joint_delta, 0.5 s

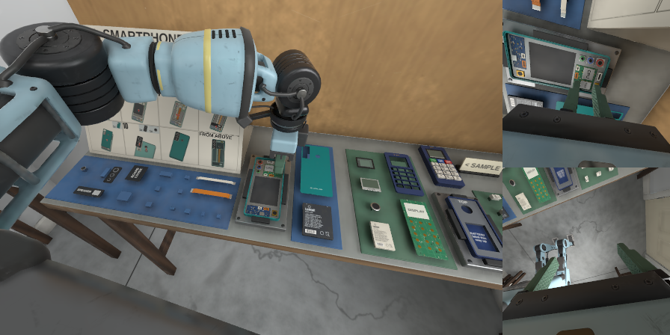R joints 63 131 -4 124 137 -93 22, 286 -408 286, 0 0 -100, 0 -100 0, 110. L joints 129 16 -100 84 -83 83 -17, 550 48 37, 0 1 -100, 99 10 0, 24. Torso joints 322. Base. Head 16 50. Camera 215 21 414, 62 18 -77, 28 -96 0

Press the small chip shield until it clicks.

L495504501503500494503476 B500500500
